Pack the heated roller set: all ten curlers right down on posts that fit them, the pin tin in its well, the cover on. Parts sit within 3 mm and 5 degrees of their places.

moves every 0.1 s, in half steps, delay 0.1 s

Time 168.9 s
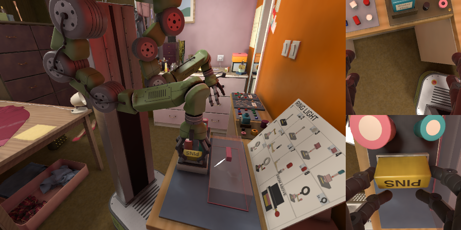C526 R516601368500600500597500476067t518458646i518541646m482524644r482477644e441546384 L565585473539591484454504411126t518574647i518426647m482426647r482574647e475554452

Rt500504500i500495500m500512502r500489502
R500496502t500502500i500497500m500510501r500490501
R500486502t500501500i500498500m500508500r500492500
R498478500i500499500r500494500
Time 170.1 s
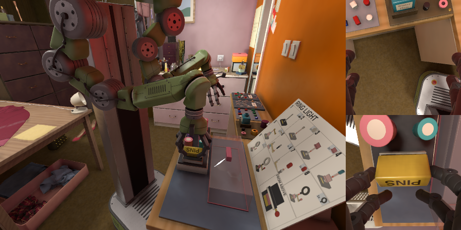C526 R516596368500600500597500476067t518458647i518541646m482526645r482475645e441544384 L565585473539591484454504411126t518574647i518426647m482426647r482574647e475554452

R497504495512496491500t500506500i500492500m500508501r500493501
R496506493517494485500t500505500i500493500m500506501r500494501
R496506493517494485500m500504500
R496506493514494490500t500504499i500493499m500503500r500497500
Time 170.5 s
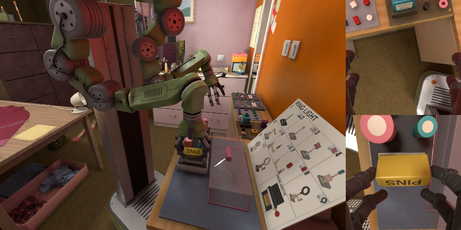C526 R516597367506599509598496478068t518458647i518542647m482534646r482467646e439545384 L565585473539591484454504411126t518574647i518426647m482426647r482574647e475554452

R497506495509496494500t500503500i500494500r500498500
R500506498m500502500r500498500
R498506499
R494504500t500505499i500493499m500499500r500501500
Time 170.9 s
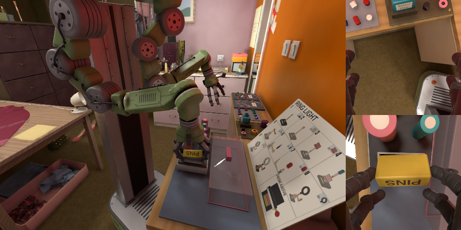C526 R516599366511598516598492481069t518458647i518542647m482537646r482464646e438547384 L565585473539591484454504411126t518574647i518426647m482426647r482574647e475554452

R494500500498500500500t500507499i500490499m500496500r500504500
R494498500495500503500t500508500i500488499m500495500r500505500
R496500501489500507500t500507500i500490499m500497500r500503500
R501500506486500512500t500506500i500492500m500501500r500499500
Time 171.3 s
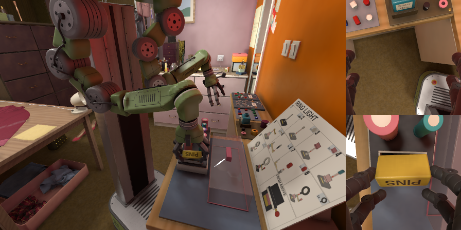C526 R515599365510598514598493481068t518458647i518542647m482534646r482467646e437546384 L565585473539591484454504411126t518574647i518426647m482426647r482574647e475554452

R504500507485500512500t500505499
R504502507485500512500t500504499i500493499m500503500r500497500
R504504507487500507500m500503500r500497500
R503508503495500503500t500503500i500493499
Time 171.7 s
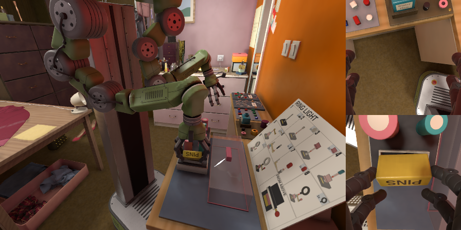C526 R515600366501600502598500481068t518458647i518543647m482535646r482466646e441546384 L565585473539591484454504411126t518574647i518426647m482426647r482574647e475554452

R500508502i500494500r500498500
R498506500m500501500
R498506500
Rt500505500i500493500m500499500r500501500
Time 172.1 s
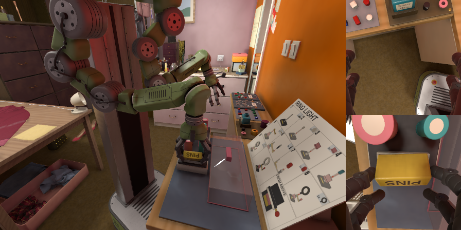C526 R516601367500600501598500481069t518458647i518542646m482537646r482464646e441546384 L565585473539591484454504411126t518574647i518426647m482426647r482574647e475554452

Ri500492500m500498500r500502500
Rt500506500
Rt500505500m500499500r500501500
Rt500503500i500496500
Rt500499500i500499500m500501500r500499500
Ri500501500m500502500r500498500
Rt500498500i500502500m500503500r500497500
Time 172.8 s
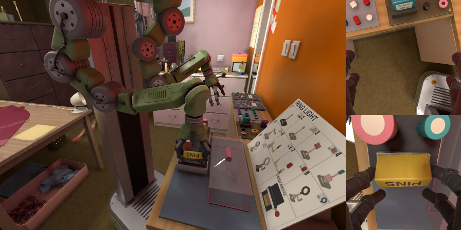C526 R516602367500600501598500481070t518457647i518543647m482536646r482465646e441546384 L565585473539591484454504411126t518574647i518426647m482426647r482574647e475554452

Rt500498500i500502500m500504500r500496500
Rt500497500i500503500m500504500r500496500
Rt500492500i500508500m500512500r500487500
Ri500507500m500512500r500488500
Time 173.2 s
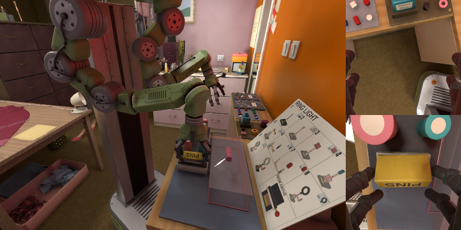C526 R516602367500600501598500481078t518453647i518547647m482542646r482459646e441546384 L565585473539591484454504411126t518574647i518426647m482426647r482574647e475554452

Rt500496500i500504500
Rm500504500r500496500
hold
hold
R498490500
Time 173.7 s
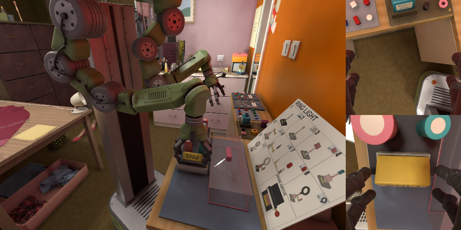C526 R516602367500600501598500481086t518449647i518551647m482551646r482450647e441546384 L565585473539591484454504411126t518574647i518426647m482426647r482574647e475554452

R500476500e502498500 Le500498500
R516464500501500498500t500507500i500495500m500494500r500506500
R547458498505502495500t500513500i500489500m500488500r500511500
R572462498508504492500t500512500i500488500m500488500r500512500
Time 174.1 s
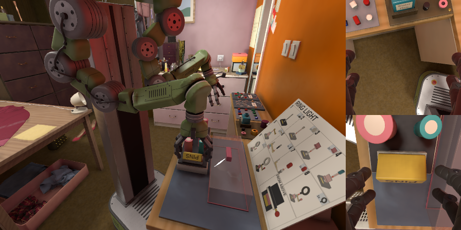C526 R517597367501600501598499481084t518450647i518550647m482550646r482450647e443545384 L565585473539591484454504411126t518574647i518426647m482426647r482574647e475553452

R586474497508506492500i500488500m500488500r500512500
R590482496510506491500t500504500i500488500m500488500r500512500
R592484495510506489500t500507500i500488500m500488500r500512500
R578486497508506490500t500512500i500488500m500489500r500511500
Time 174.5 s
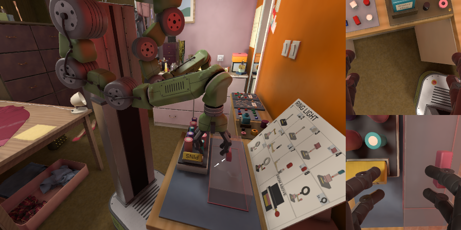C526 R538591366507599509597495477055t518463647i518534647m482533647r482467647e462540379 L565585473539591484454504411126t518574647i518426647m482426647r482574647e475553452

R555488498506504490500t500512500i500495500m500495500r500505500
R529494499t500506500i500495500m500496500r500504500
R508498500t500503499i500495499m500495499r500505499
R500498500501500498500t500508497i500486496m500486496r500514496
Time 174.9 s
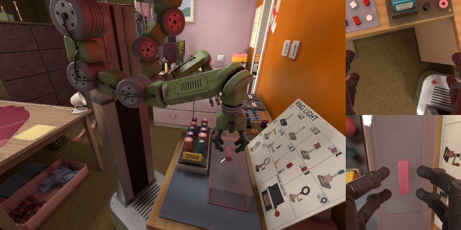C526 R549589366512599512596492474035t518475647i518526647m482526647r482474647e467539377 L565585473539591484454504411126t518574647i518426647m482426647r482574647e475553452

Rt500501500i500499500m500499500r500501500
Ri500503501m500503501r500496501
R498508500
R498524500r500497501
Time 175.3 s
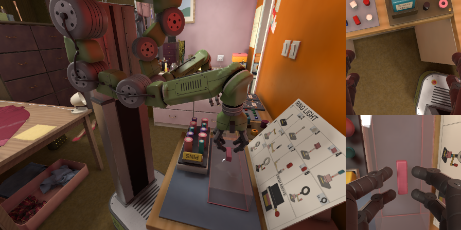C526 R549589366513598512596491474027t518477646i518521646m482521646r482479646e467539377 L565585473539591484454504411126t518574647i518426647m482426647r482574647e475553452

R496534501
R498534500i500501500
R498524500
hold
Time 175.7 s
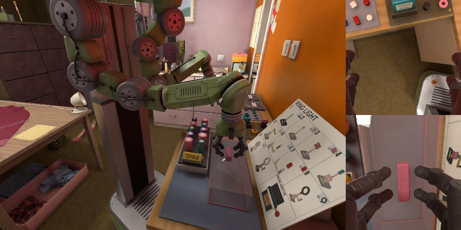C526 R549596366512598512596491474031t518476647i518523646m482523646r482476647e467541377 L565585473539591484454504411126t518574647i518426647m482426647r482574647e475553452

hold
Rt500503500i500497500m500498500r500502500
Rt500509500i500492500m500492500r500508500
Rt500504500i500497500m500497500r500502500
Rt500509497i500487496m500487496r500514496
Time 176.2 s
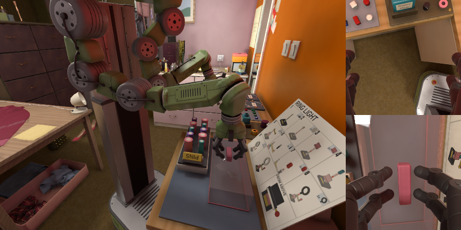C526 R549597366512598512596491474022t518482647i518520647m482519646r482481646e467542377 L565585473539591484454504411126t518574647i518426647m482426647r482574647e475553452

R498500500t500520491i500471487m500472487r500529487
Rt500529484i500459475m500459475r500541475
R498494500t500529483i500460473m500460473r500540473
R498476500m500460474r500539474
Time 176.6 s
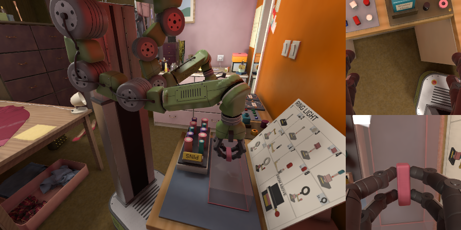C526 R549597366512598512596491474012t518486645i518514645m482514645r482486645e467542377 L565585473539591484454504411126t518574647i518426647m482426647r482574647e475553452

R498454500
R496424501i500461474
R495400503e508462498
R489392513e507462502
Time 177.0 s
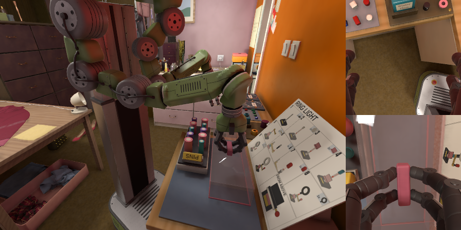C526 R549585366513598512596491474011t518487645i518514645m482514645r482487645e467536377 L565585473539591484454504411126t518574647i518426647m482426647r482574647e475553452

R478400528e494458510 Le502506501
R462428553
R447456575
R440484588e450516529 Le500498500
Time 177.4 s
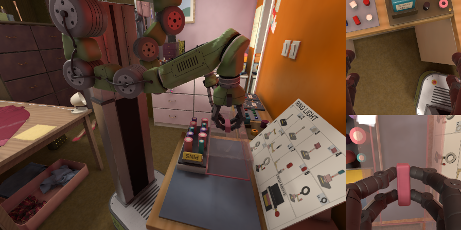C526 R543567374513598512596490474011t518487645i518514645m482514645r482487645e461530381 L565585473539591484454504412126t518574647i518426647m482426647r482574647e475554452

R438504590e449532527 Le500496500
R438516590500498502500e446528524 Le500496500
R441518585
R451514568
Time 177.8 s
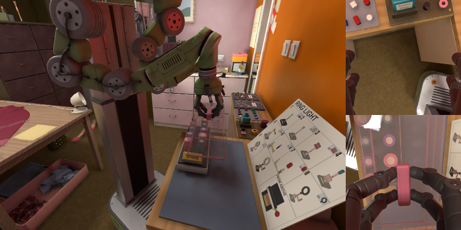C526 R530568393513598511596490475011t518487645i518514645m482514645r482487645e449536387 L565585473539591484454504411126t518574647i518426647m482426647r482574647e475553452

R467510548
R482506525
hold
hold
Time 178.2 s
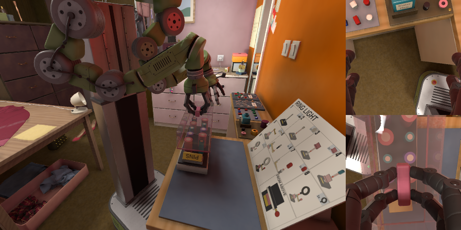C526 R524570402513598512596491475011t518487645i518514645m482514645r482487645e445537388 L565585473539591484454504411126t518574647i518426647m482426647r482574647e475553452

hold
hold
R498480500e508504500 Le500498500
R500460498e515492500
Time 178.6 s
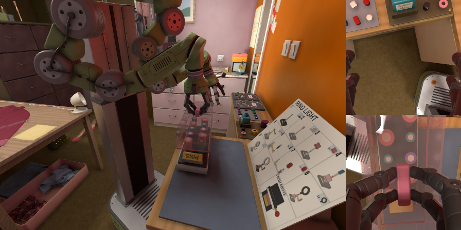C526 R524570402512599512596491475011t518487645i518514645m482514645r482487645e446537388 L565585473539591484454504411126t518574647i518426647m482426647r482574647e475553452

R511444487e527476499 Le502502501
R526442471e540470496
R545476451e549486492
R558516438
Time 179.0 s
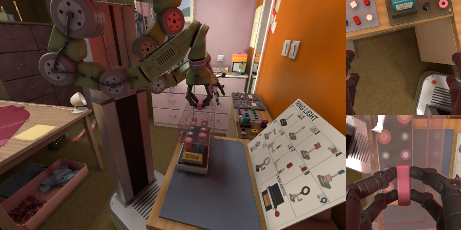C526 R529559398513598512596491475011t518487645i518514645m482514645r482487645e454533387 L565585473539591484454504411126t518574647i518426647m482426647r482574647e475553452

R561538433e549510481
R561538433
R561540431
R559544433500500498500
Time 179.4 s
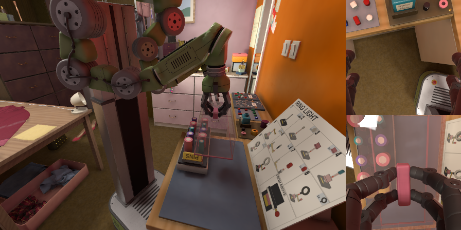C526 R542567383511599513596492475011t518487645i518514645m482514645r482487645e466535382 L565585473539591484454504411126t518574647i518426647m482426647r482574647e475553452

R552558444
R538572455
R520586474
R506590490
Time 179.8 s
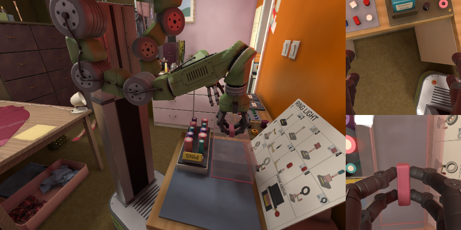C526 R553581372511599513596493475011t518487645i518514645m482514645r482487645e473540378 L565585473539591484454504411126t518574647i518426647m482426647r482574647e475553452

R500574498
R498550500
R496528501
R496516501
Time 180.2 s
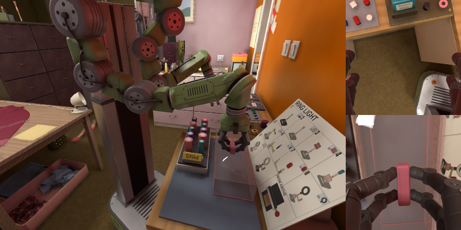C526 R554595371512598513596492475011t518487645i518514645m482514645r482487645e471545378 L565585473539591484454504411126t518574647i518426647m482426647r482574647e475553452

R498508500
R499506502t500521489i500469483m500469483r500532482
Rt500508497i500488496m500488496r500512496
Rt500499500i500500501m500500501r500500501
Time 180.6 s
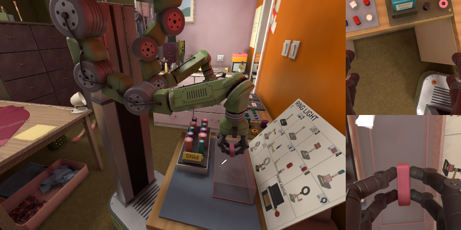C526 R554597371512598513596491475011t518487645i518514645m482514645r482487645e471546378 L565585473539591484454504411126t518574647i518426647m482426647r482574647e475553452

Rt500499500i500501500m500501500r500499500
R496502499t500499499i500501499m500501499r500499499
Rt500498500i500501499m500501499r500498499
Rt500495500i500504500m500504500r500495500
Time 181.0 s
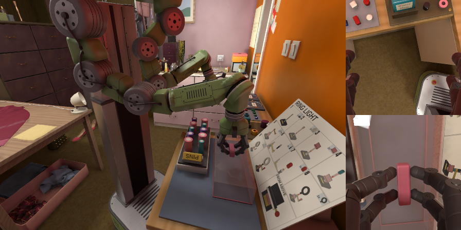C526 R553597371512598512596491475017t518484645i518517645m482517645r482484645e471546378 L565585473539591484454504411126t518574647i518426647m482426647r482574647e475553452

Rt500493501i500506501m500506501r500492501
Rr500491502
Rt500497501i500504501m500504501r500490503
Rr500491503
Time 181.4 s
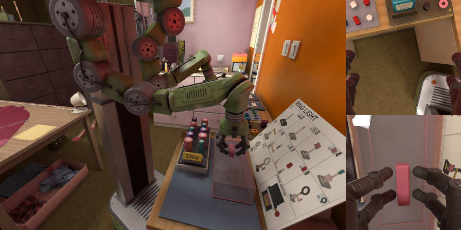C526 R554597371512598512596491475028t518478646i518522646m482522646r482480645e471546378 L565585473539591484454504411126t518574647i518426647m482426647r482574647e475553452

Rt500499501r500491503
Rr500491502
Rr500491502
hold
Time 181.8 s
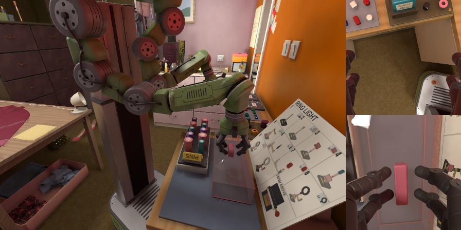C526 R554597371512598512596491475031t518476647i518523646m482523646r482477646e471546378 L565585473539591484454504411126t518574647i518426647m482426647r482574647e475553452

Rr500492502
R496498501
R494482501
R485466500504500499500t500496500i500504500m500504500r500491501
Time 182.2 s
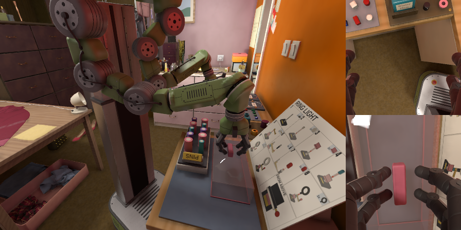C526 R554596371512599512596491475031t518476647i518523647m482523646r482474647e471546378 L565585473539591484454504411126t518574647i518426647m482426647r482574647e475553452

R457460492514500497500t500490500i500510500m500510500r500494499
R426466486522500497500t500486500i500515500m500515500r500492499
R411478481528498497500t500484500i500517500m500517500r500489499
R406488480534496497500t500484500i500517500m500517500r500486500
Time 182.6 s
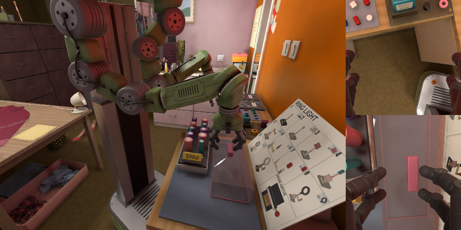C526 R543589369514596523596492474054t518465647i518535647m482534647r482463647e460545377 L565585473539591483454504412126t518574647i518426647m482426647r482574647e475553452

R405492483537498499500e438502493
R407500484535498499500e444506498
R414518485534496497500e453506502
R427536488532496498500 Le502506501
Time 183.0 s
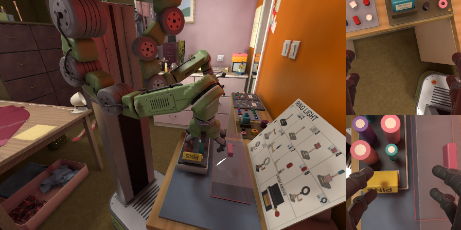C526 R523588366516587547597496475081t518451647i518548647m482548647r482451647e447547376 L565585473539591484454504411126t518574647i518426647m482426647r482574647e475553452

R455544493525498500500
R483540498515500500500
R498520499506500500500
hold
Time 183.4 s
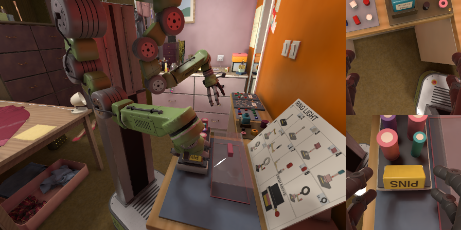C526 R515595365516578560597499475081t518451647i518548647m482548647r482451647e445549376 L565585473539591484454504412126t518574647i518426647m482426647r482574647e475554452

hold
hold
R499522502500500500500
R499542502502500500500
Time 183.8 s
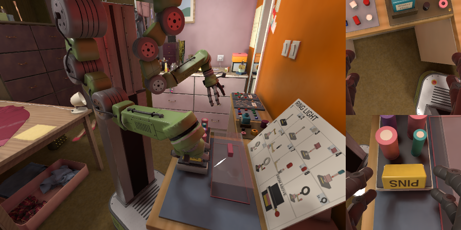C526 R515597365516578561597500475081t518451647i518549647m482548647r482451647e445550376 L565585473539591484454504411126t518574647i518426647m482426647r482574647e475554452

R500544502
R500536500502500500500
R498522500
hold
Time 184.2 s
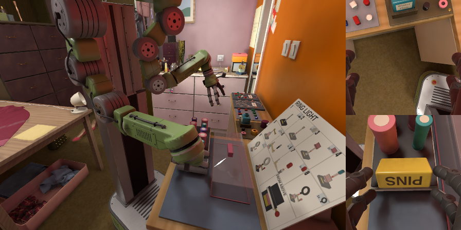C526 R515605365515577562597500476081t518451647i518549647m482548647r482451647e446553375 L565585473539591484454504411126t518574647i518426647m482426647r482574647e475554452

hold
Rt500504500i500497500m500497500r500502500
Rt500506500i500495500m500495500r500507500
Rm500495500r500509500
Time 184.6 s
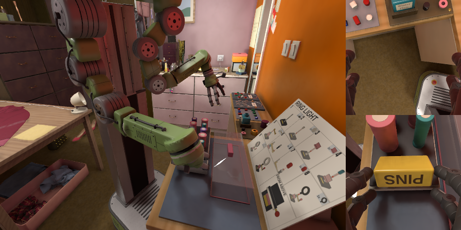C526 R515606365516577562597500475078t518453647i518547647m482547647r482452647e446553375 L565585473539591484454504411126t518574647i518426647m482426647r482574647e475554452

Rt500502500i500495500m500495500r500504500
Rt500502500i500495500m500495500r500504500
Rt500505500i500492500m500492500r500508499
Rt500519497i500472495m500473495r500528494
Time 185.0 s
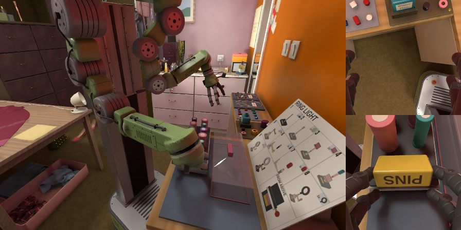C526 R515606365516577562597500475071t518456647i518543647m482542647r482458647e446553375 L565585473539591484454504411126t518574647i518426647m482426647r482574647e475554452

Rt500532492i500456486m500458486r500543485
Rt500530492i500458487m500467488r500533488
Rt500521496i500468493m500494499r500506499
Rt500513498i500479497m500517508r500483508
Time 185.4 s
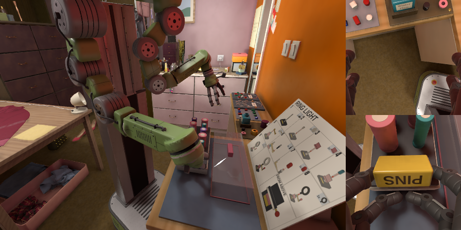C526 R515606365516577562597500475066t518460646i518541646m482507637r482495637e446553375 L565585473539591484454504411126t518574647i518426647m482426647r482574647e475554452

Rt500509499i500485498m500521508r500479508
R498496500t500506499i500489499m500520505r500480505
R498490500t500504500i500493499m500514502r500486502
R498486500t500502500i500495500m500510501r500490501
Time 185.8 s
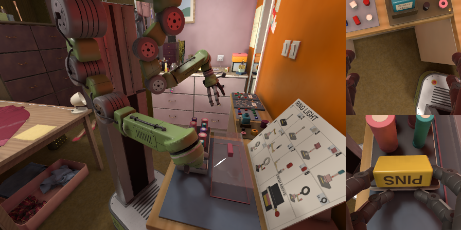C526 R515606365516577562597500475067t518458646i518542647m482526646r482475645e446553375 L565585473539591484454504411126t518574647i518426647m482426647r482574647e475554452

R499486502494500501500t500502500i500496500m500508500r500492501
R499484502488500503500t500501500i500498500m500506500r500494501
R500484502479500505500i500498500m500505500r500495500
R499486502471498507500t500503500i500495500m500500501r500500499
